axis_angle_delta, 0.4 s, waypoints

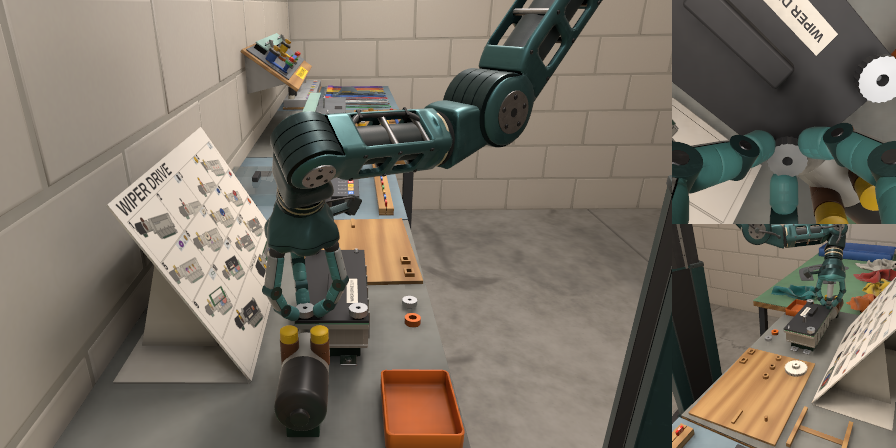R 402 337 956, 0 0 -100, -58 81 0, 20, tips 0 -15 152, 17 10 152, -18 10 152. Base. Camera 124 873 1329, 36 -85 -39, -92 -39 -2

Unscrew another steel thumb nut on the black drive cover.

position: 0.1 0.1 0.0; rotation: 0.00 0.00 1.00 24.2; gripper: 0.4; thumb: 0.0 1.9 -1.1; index: -2.6 -1.5 -1.7; middle: 2.5 -1.5 -1.6
base: 0.0 0.0 0.0
